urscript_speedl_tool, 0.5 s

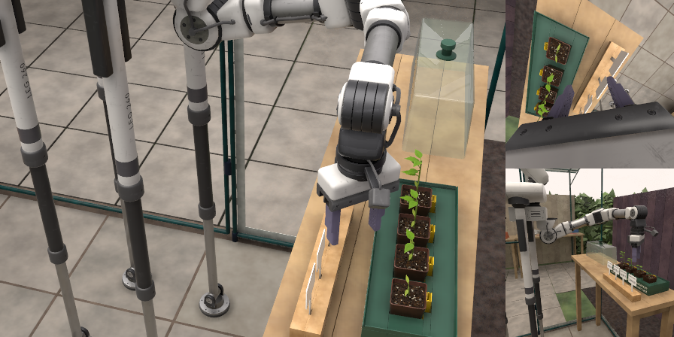R 152 768 799, 2 100 0, -91 2 -40, 62. Base. Camera 958, 0 63 78, 100 0 0

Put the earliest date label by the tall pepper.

speedl(in_tool([-0.077, 0.102, -0.020, -0.01, 0.01, 1.04]), a=5)
rq_move(191)
set_base([0.000, 0.000, 0.000])
